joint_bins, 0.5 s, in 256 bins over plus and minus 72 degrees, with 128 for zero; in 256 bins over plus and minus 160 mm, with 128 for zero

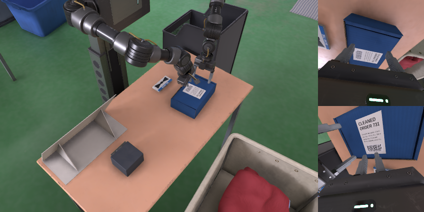R joints 87 2 -119 81 -40 8 -15, 521 50 130, -4 37 -93, 10 -92 -38, 22. L joints 87 24 -117 90 -46 0 73, 552 138 118, 7 -25 -97, 99 13 4, 90. Torso joints 855. Base. Camera 1083 -856 1252, -41 47 -78, 76 65 -1

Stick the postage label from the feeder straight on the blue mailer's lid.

140 134 133 131 121 139 128 208 140 134 135 138 117 134 134 210 128 128 128 128
